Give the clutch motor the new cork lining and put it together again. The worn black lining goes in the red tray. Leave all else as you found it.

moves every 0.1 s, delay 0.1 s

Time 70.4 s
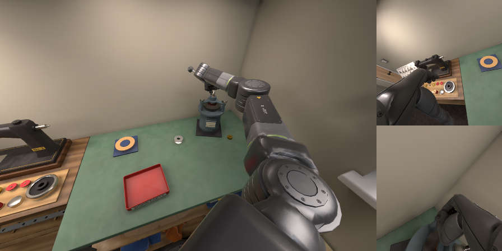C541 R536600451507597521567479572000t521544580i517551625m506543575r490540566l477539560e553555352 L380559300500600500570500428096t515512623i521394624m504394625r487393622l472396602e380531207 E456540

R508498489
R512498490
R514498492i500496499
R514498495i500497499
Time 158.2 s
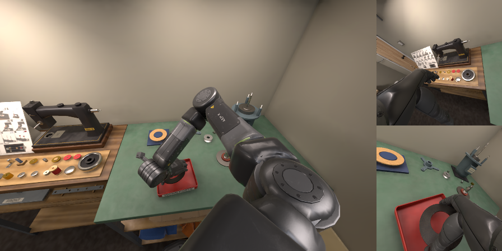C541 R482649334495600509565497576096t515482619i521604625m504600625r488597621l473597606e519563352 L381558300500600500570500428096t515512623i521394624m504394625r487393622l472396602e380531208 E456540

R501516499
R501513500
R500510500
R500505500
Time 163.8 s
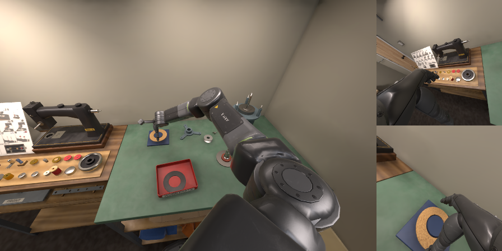C541 R448650408485599501470495595096t515479618i521611622m504616620r488617616l472611598e523563352 L381559300500600500570500428096t515512623i521394624m504394625r487393622l472396602e380532208 E456540

Ri501504497
R501499499i501504497
R501502499i501504497
R501506499i500504497
R500509499i500504497
R500510499i500504497
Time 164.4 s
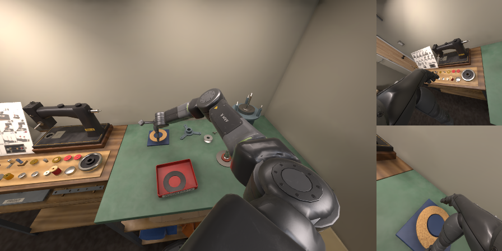C541 R448652408485599501471495595096t515479618i521612622m504616620r488617616l472611598e523564352 L381559300500600500570500428096t515512623i521394624m504394625r487393622l472396602e380532208 E456540

R500511499i500504497
R501510499i500504497
R500507499i500504497
R500505499i500504497
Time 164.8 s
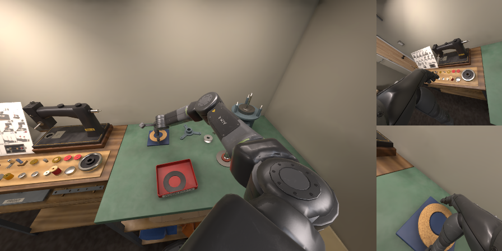C541 R448656408485599501471495595096t515478618i521612622m504616620r488617616l472611597e521567352 L381559300500600500570500428096t515512623i521394624m504394625r487393622l472396602e380532208 E456540

R500503499i500504497
R501500499i500504497
Ri501504497
Ri501504497
Ri501504497
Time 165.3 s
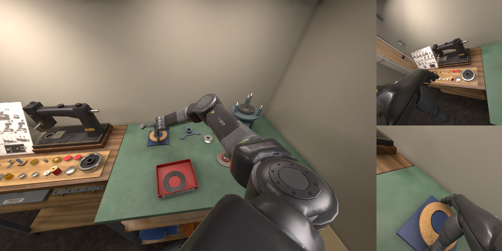C541 R448658408485599501470495595096t515478618i521612622m504616620r488617616l472611597e521569351 L381559300500600500570500428096t515512623i521394624m504394625r487393622l472396602e380532208 E456540

Ri500504497
Ri500504497
Ri500504497
R501498499i500503497
Ri500503497
Ri500503497
Ri500504497
Ri500504497
Rt500505503i500490504m500495503r500493504l500490507
hold
Rt500506503m500495503r500493503
Rt501501500i500499500m500495503r500494502
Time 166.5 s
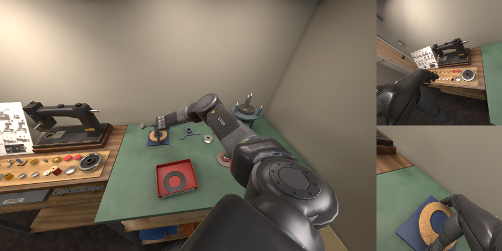C541 R448657408485599501471495595096t514479619i521606624m504612622r488611620l472603603e521568351 L381559300500600500570500428096t515512623i521394624m504394625r487393622l472396602e380532208 E456540

Rm500495503r500495502l500496502
Rm500495502
Rm500495501r500495501
Rm500495500r500495500
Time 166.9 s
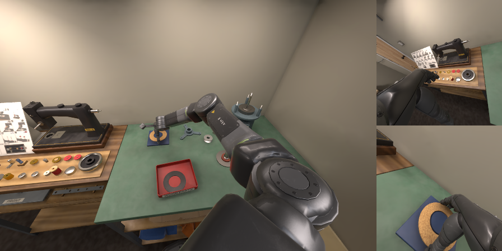C541 R448657408485599501471494595096t515479618i521605624m504607625r488606622l472599605e521568351 L381559300500600500570500428096t515512623i521394624m504394625r487393622l472396602e380532208 E456540

Rm500495500l500503498
Rm500495500r500496500
Rm500495500r500496500
Rt500503501i500499500m500499500l500507496
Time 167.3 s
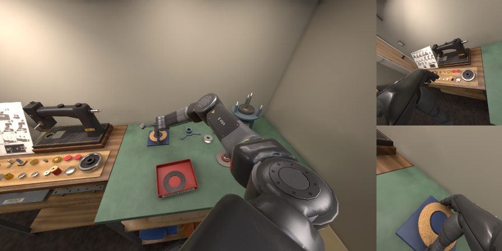C541 R448657408485599501471494595096t516479618i521605624m504601625r488600622l472600604e521568351 L381559300500600500570500428096t515512623i521394624m504394625r487393622l472396602e380532208 E456540

Rt499507502i500497501
hold
Rm500499500
R500498499m500498500
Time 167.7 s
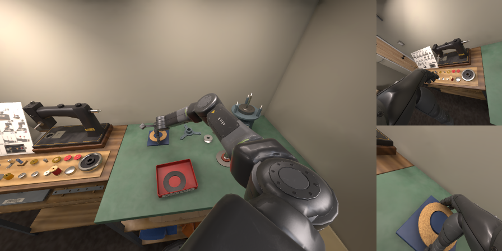C541 R448657408485599501471494595096t515480619i521605625m504601625r488598622l472607600e521568351 L381559300500600500570500428096t515512623i521394624m504394625r487393622l472396602e380532208 E456540

R500497499
hold
hold
hold
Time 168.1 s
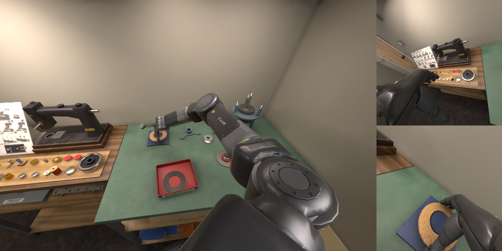C541 R448657408485599501471495595096t515481619i521605625m504601625r488598622l472607600e521568351 L381559300500600500570500428096t515512623i521394624m504394625r487393622l472396602e380532208 E456540

R501497499
hold
R501494499
R501487499
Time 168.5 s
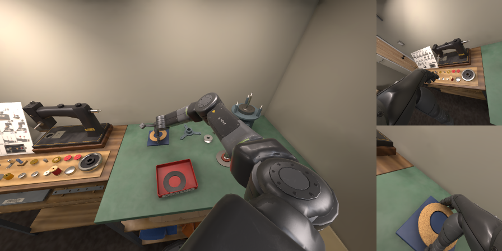C541 R448656408485599501471495595096t515481619i521605625m504601625r488598622l472607600e521568352 L381559300500600500570500428096t515512623i521394624m504394625r487393622l472396602e380532208 E456540

R505479501501502501500
R512473502501505502500
R522468505500509502500
R531463507500511502500t500503501m500496501
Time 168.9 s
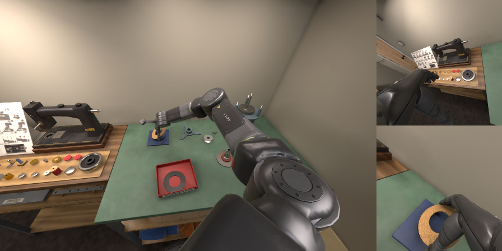C541 R451649409484599503475493597096t515482619i521603625m504602625r488597622l472607600e526564353 L381559300500600500570500428096t515512623i521394624m504394625r487393622l472396602e380532208 E456540

R537460509500513503500
R540459510501513503500
R541460511500513503500e537479498
R541461510500513503500m501496500e535481497
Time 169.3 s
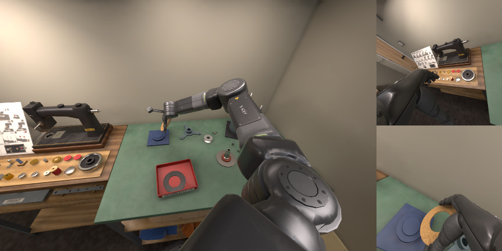C541 R467632414480598507495492600096t515482619i521601626m503601625r488597622l472607600e543554354 L381559300500600500570500428096t515512623i521394624m504394625r487393622l472396602e380532208 E456540

R541462510500513503500
R542463510501513502500
R542462511501513502500
R542462511500513502500
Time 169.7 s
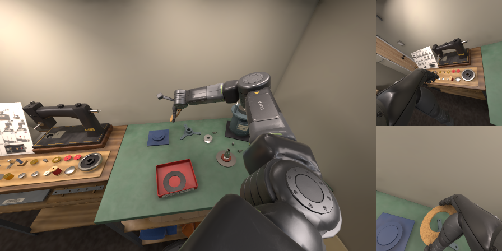C541 R482619418479597511511491599096t515482619i521601626m504601625r488597622l472607600e554549352 L380559300500600500570500428096t515512623i521394624m504394625r487393622l472396602e380532208 E456540

R542463511500513503500
R543464511501513503500
R543465510501513503500
R543464511501513502500
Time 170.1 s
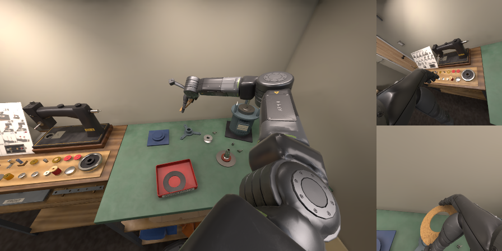C541 R498605423477596515528492595096t515482619i521601626m504601625r488597622l472607600e566547348 L380559300500600500570500428096t515512623i521394624m504394625r487393622l472396602e379532208 E456540

R544465511500513502500
R544465511500513503500
R544466511501514503500
R545466511501513503500
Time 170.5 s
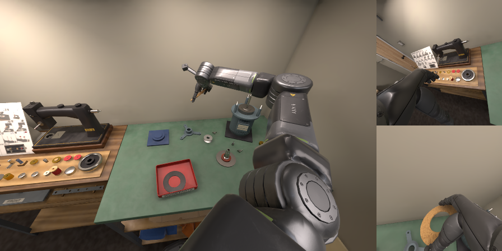C541 R516591428476595520545493589096t515482619i521601626m504601625r488597622l472607600e575547344 L380559300500600500570500428096t515512623i521394624m504394625r487393622l472396602e379532208 E456540

R544469511501513502500e511498493
R542473511501512502500e509497494
R533481508501510502500
R525491506500507501500
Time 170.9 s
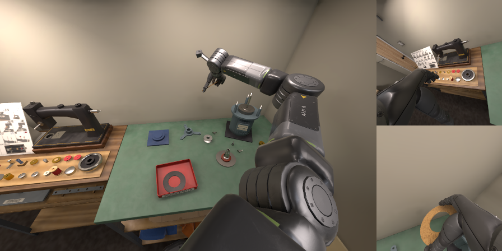C541 R533581433477594525560494580096t515482619i521601626m504601625r488597622l472607600e580547341 L380559300500600500570500428096t515512623i521394624m504394625r487393622l472396602e379532208 E456540

R515497503500504500500
R507499501500502500500
hold
hold
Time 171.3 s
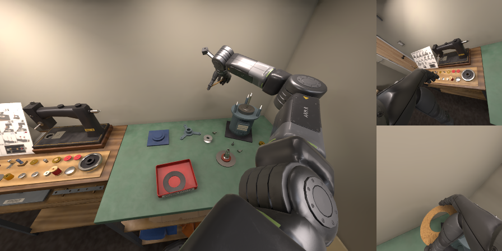C541 R538580435477594526564495576096t515482619i521601626m504601625r488597622l472607600e581547340 L380559300500600500570500428096t515512623i521394624m504394625r487393622l472396602e379532208 E456540

hold
hold
hold
R499498498
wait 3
B499498495
B494490481
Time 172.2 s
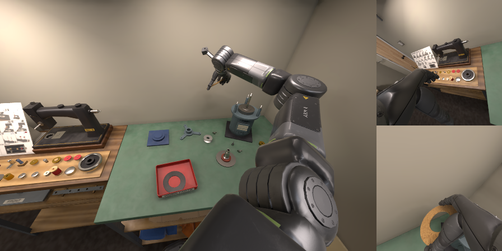C541 R538580435477594526564495576096t515482619i521601626m504601625r488597622l472607600e581547340 L380559300500600500570500428096t515512623i521394624m504394625r487393622l472396602e379532208 E456540

R501499498 B487480463
B483474451
B482472448
B484476456
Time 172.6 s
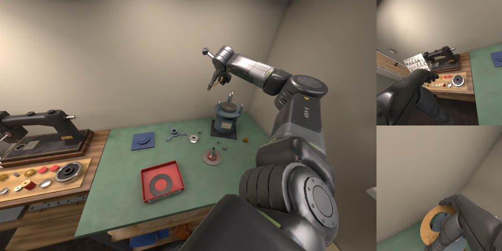C541 R539580434477594526565494576096t515482619i521601626m504601625r488597622l472607600e579547341 L381559300500600500570500428096t515512623i521394624m504394625r487393622l472396602e379532205 E456540

B490485472
hold
hold
hold
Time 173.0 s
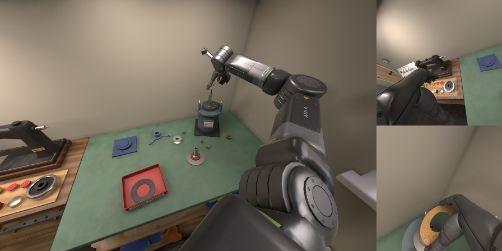C541 R536580434476594526564495576096t515482619i521601626m504601625r488597622l472607600e579547340 L379558299499600500570500428096t515512623i521394624m504394625r487393622l472396602e377532206 E456540

hold
hold
hold
hold
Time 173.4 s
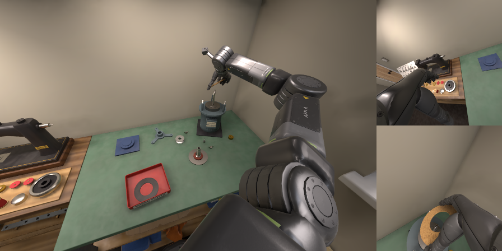C541 R538580435477594526565495576096t515482619i521601626m504601625r488597622l472607600e581547340 L381559300500600500570500428096t515512623i521394624m504394625r487393622l472396602e380532208 E456540

hold
hold
hold
hold
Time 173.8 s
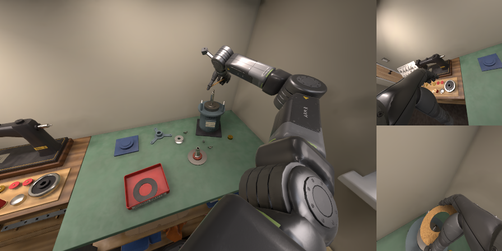C541 R538580435477594526564494576096t515482619i521601626m504601625r488597622l472607600e581547340 L380559300500600500570500428096t515512623i521394624m504394625r487393622l472396602e379532208 E456540

R499505500503500502500
R497511501505499504500
R497520501505499504500
R498527500
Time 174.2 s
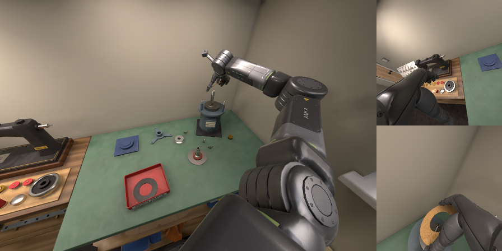C541 R537583435474592530564493577096t515482619i521601626m504601625r488597622l472607600e582548340 L380559300500600500570500428096t515512623i521394624m504394625r487393622l472396602e379532208 E456540

R498532499
R499532499
R500531498
R500529498
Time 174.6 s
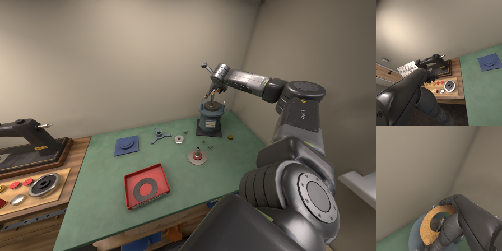C541 R536595436473591531564493577096t515482619i521601626m504601625r488597622l472607600e583551339 L380559300500600500570500428096t515512623i521394624m504394625r487393622l472396602e379532208 E456540

R500523498 L500499498
R500515498
R500509498
R500506498
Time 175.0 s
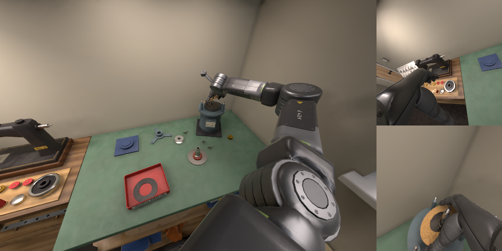C541 R536604436473591531564493577096t515482619i521601626m504601625r488597622l472607600e582552340 L380559300500600500570500428096t515512623i521394624m504394625r487393622l472396602e379532208 E456540

R500505499
R501504499
R501505498
R501505498i499501500m501498501
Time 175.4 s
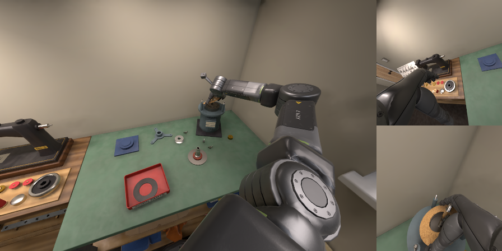C541 R536607436473591531564493577096t516482619i521601626m504601625r488597622l472607600e582553340 L380559300500600500570500428096t515512623i521394624m504394625r487393622l472396602e379532208 E456540

R500503498
hold
hold
hold
R500500499
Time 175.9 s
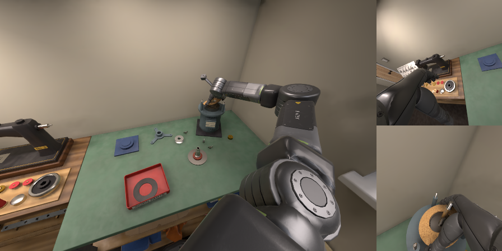C541 R536609435473591531564493576096t516482619i521604625m504602626r488597622l472607600e582553340 L380559300500600500570500428096t515512623i521394624m504394625r487393622l472396602e379532208 E456540

R500502499
R501504498
R501504498
R501503498
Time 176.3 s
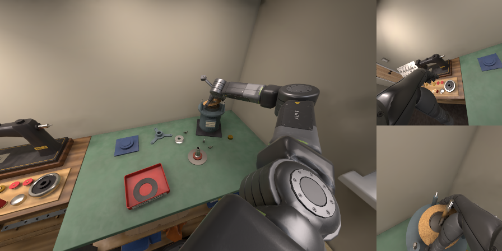C541 R537610435473591531564493577096t516482619i521604625m504602626r488597622l472607600e582553340 L380559300500600500570500428096t515512623i521394624m504394625r487393622l472396602e379532208 E456540

R500503499
R500503499
R500504498
R501504498
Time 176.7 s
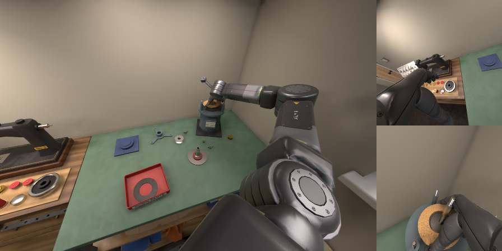C541 R537612436473591531564493577096t516482619i521605625m504602626r488597622l472607600e582553340 L380559300500600500570500428096t515512623i521394624m504394625r487393622l472396602e379532208 E456540

R501503498
R500501499t499502501i499496501m501496500
R500501499
hold
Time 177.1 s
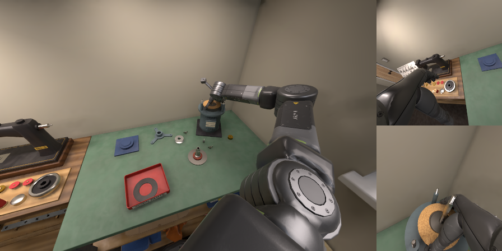C541 R537613436473591531564493577096t516482619i521605624m504601626r488597622l472607600e582554340 L380559300500600500570500428096t515512623i521394624m504394625r487393622l472396602e379532208 E456540

hold
R501498498
R501497498
hold
R502498497
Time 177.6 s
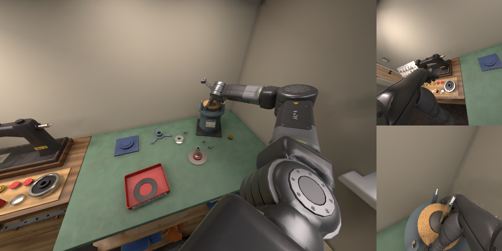C541 R537613435473591530564493577096t515481619i521604624m505601626r488597622l472607600e582554340 L380559300500600500570500428096t515512623i521394624m504394625r487393622l472396602e379532208 E456540

R502499497
R501500497
hold
R501500498
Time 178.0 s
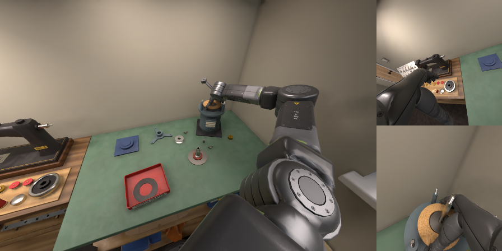C541 R537613435473591530564493577096t515481619i521605624m505601626r488597622l472607600e582554340 L380559300500600500570500428096t515512623i521394624m504394625r487393622l472396602e379532208 E456540

hold
R501500498501501501500
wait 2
R500498499500500500500
hold
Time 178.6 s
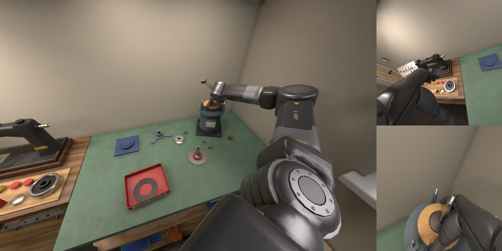C541 R537613435474592530564493577096t515481619i521605624m505601626r488597622l472607600e582554340 L380559300500600500570500428096t515512623i521394624m504394625r487393622l472396602e379532208 E456540

hold
Ri500496502m499498500
R500499498t500501500i500497501m500499500
Rt500501500i500499500m500499500
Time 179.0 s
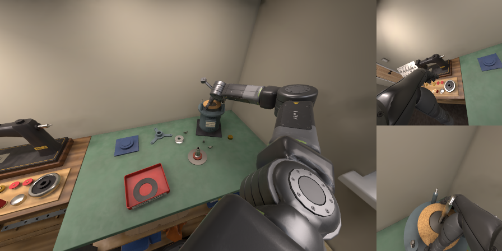C541 R537613435474592530564493577096t515481619i521605624m504601626r488597622l472607600e582554340 L380559300500600500570500428096t515512623i521394624m504394625r487393622l472396602e379532208 E456540

Rt500499499i500501499m501501500r500501500l500501499
Rt500499499i500503498m500502500r500502500l500502499
Rt500498499i500504498m500503500r500503500l500503498
Rt500498499i500505497m500503500r500503500l500503498
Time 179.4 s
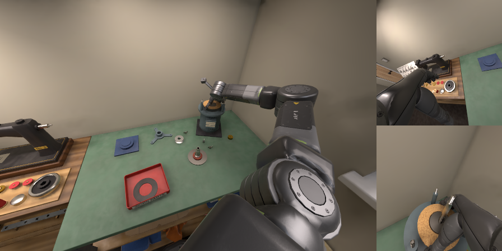C541 R537613435474592530564493577096t516479618i521604625m504602626r488598622l472609599e582554340 L380559300500600500570500428096t515512623i521394624m504394625r487393622l472396602e379532208 E456540

Rt500495497i500514492m500509497r500509499l500504497
Rt497496497i500516490m500512494r500514496
Rt499499500i500509494r500514494
Rt500503502i500501499r500509495
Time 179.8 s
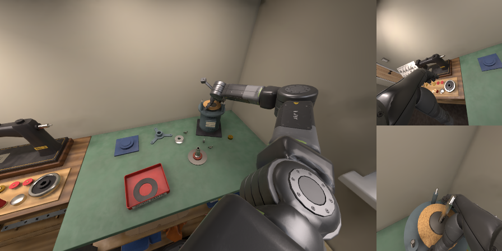C541 R537613435474592530564493577096t514474615i521617618m504612622r488610620l472613596e582554340 L380559300500600500570500428096t515512623i521394624m504394625r487393622l472396602e379532208 E456540

Rt503504503
hold
Rt500501500
hold
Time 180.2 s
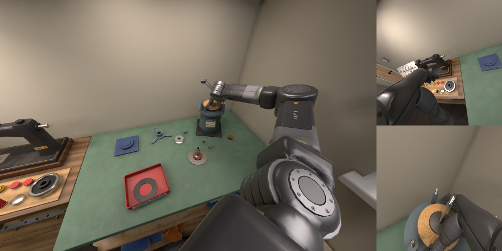C541 R537613435474592530564493577096t516478618i521615618m504616620r488616616l472613596e582554340 L380559300500600500570500428096t515512623i521394624m504394625r487393622l472396602e379532208 E456540

hold
R501494498
R502487498502501501500
R501476498
R500467498
R500460498
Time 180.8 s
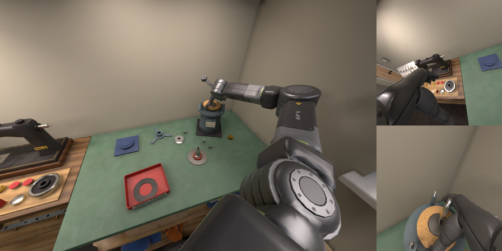C541 R538609435473591531564493576096t515478618i521615618m504616620r488616616l472613596e583553339 L380559300500600500570500428096t515512623i521394624m504394625r487393622l472396602e379532207 E456540

R500459498
R500458499
R500459498
R500461497500499500500
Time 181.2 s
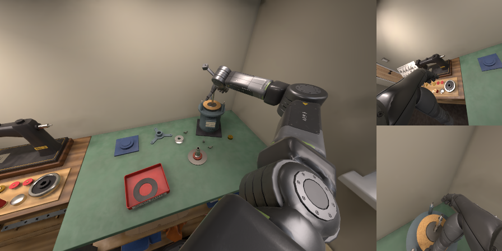C541 R538594435473591531564493576096t515478618i521615618m504616620r488616616l472613596e584552338 L380559300500600500570500428096t515512623i521394624m504394625r487393622l472396602e379532208 E456540

R501464494499497499500
R504474486499495498500
R506485475498494497500
R507498463498492496500
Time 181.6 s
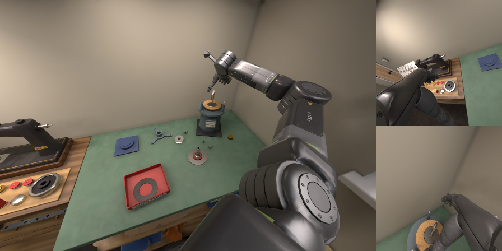C541 R538581433473592529562493579096t515478618i521615618m504616620r488616616l472613596e585551337 L380559300500600500570500428096t515512623i521394624m504394625r487393622l472396602e379532208 E456540

R506508454497490494500
R502517450497489494500
R498523449497488494500e523520474
R493528450497488494500e519519477
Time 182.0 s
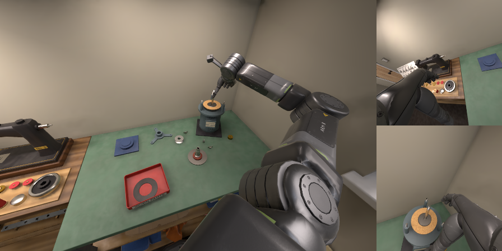C541 R540583416477594523551491586096t515478618i521615618m504616620r488616616l472613596e595557329 L380559300500600500570500428096t515512623i521394624m504394625r487393622l472396602e379532208 E456540

R488530452496488494500e514516481
R484532455496488494500
R482533459496488494500
R479536461496488494500
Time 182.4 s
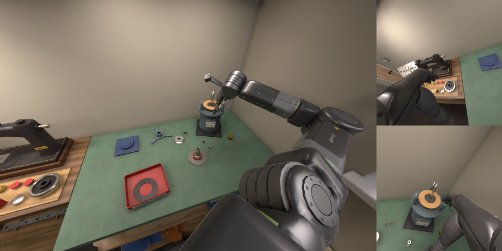C541 R537595398481597516536491593096t515478618i521615618m504616620r488616616l472613596e601564322 L380559300500600500570500428096t515512623i521394624m504394625r487393622l472396602e379532208 E456540

R477536463496488494500
R474537465496488494500
R472538468497488494500e491495512
R470540471497488494500
